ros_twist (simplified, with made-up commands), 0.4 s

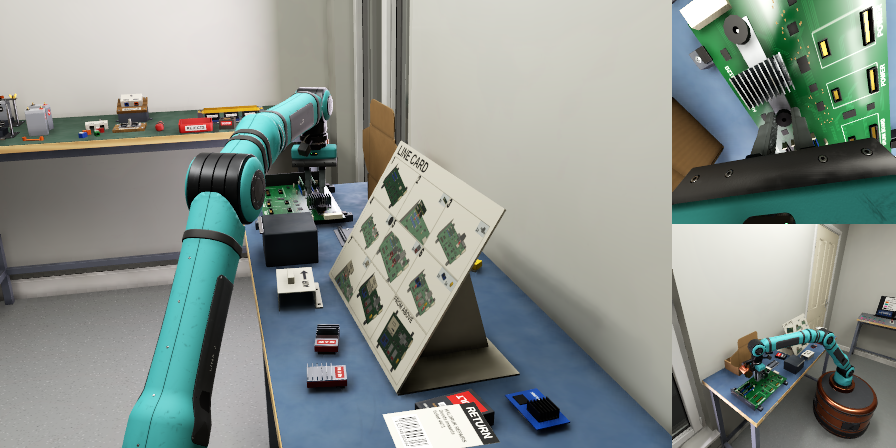R 232 928 905, 0 0 -100, -100 -4 0, 21. Base. Camera 399 -696 1422, -7 94 -35, 100 6 -2

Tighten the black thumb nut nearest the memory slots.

twist: {linear: {x: 0.001, y: -0.001, z: -0.001}, angular: {x: -0.01, y: -0.01, z: -2.10}}
gripper: {position: 0.012}
cmd_vel: {linear: {x: 0.000, y: 0.000}, angular: {z: 0.000}}
